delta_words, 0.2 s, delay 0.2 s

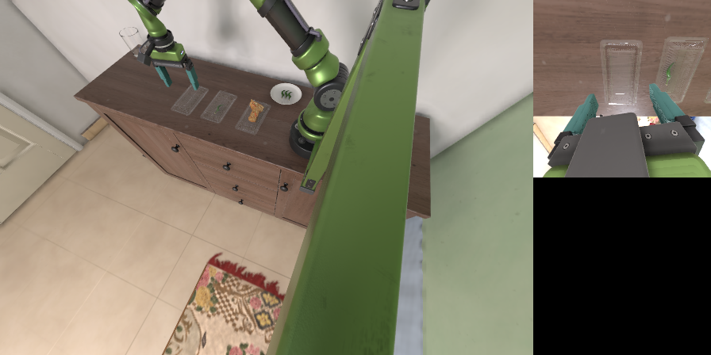R -305 429 592, 0 100 0, 98 0 -18, 94. Camera 525, 0 90 44, 100 0 0

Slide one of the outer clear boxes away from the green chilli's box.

R left 1 down 24 away 8 cw 11
